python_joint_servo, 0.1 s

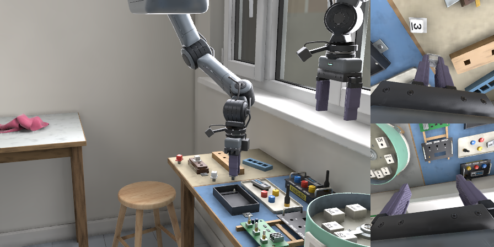R joints 89 89 -109 127 -74 -12 127, 293 -418 325, 0 0 -100, 0 100 0, 94. L joints 27 12 -86 79 -54 -55 97, 230 -5 33, 0 -1 -100, 62 78 0, 17. Torso joints 621. Base. Camera -331 -1217 534, 29 92 -25, 95 -30 0
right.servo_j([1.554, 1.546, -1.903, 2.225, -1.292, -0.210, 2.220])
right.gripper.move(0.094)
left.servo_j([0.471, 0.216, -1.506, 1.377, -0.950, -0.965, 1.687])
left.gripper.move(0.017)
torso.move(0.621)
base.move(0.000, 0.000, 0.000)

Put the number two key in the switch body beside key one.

left.servo_j([0.468, 0.220, -1.493, 1.394, -0.973, -0.975, 1.701])
left.gripper.move(0.007)
